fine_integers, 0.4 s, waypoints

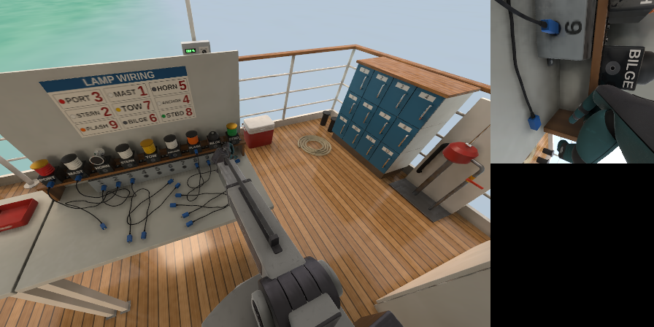R 797 -166 94, 12 -76 -64, 99 16 0, 14, tips 15 24 122, 15 71 123, 7 36 86, -8 31 78, -18 32 71. Base. Camera 27 135 836, 64 -31 -71, -44 -90 0
79685,-16578,9393,15333,18123,-7258,1445,1513,2418,12201,1495,7079,12312,668,3647,8631,-827,3121,7848,-1820,3218,7063,0,0,0

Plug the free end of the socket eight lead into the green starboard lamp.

81162,-18041,1298,15656,17919,-7352,1410,1521,2428,12127,1521,7091,12292,668,3656,8631,-827,3113,7812,-1789,3226,7092,0,-13,-1
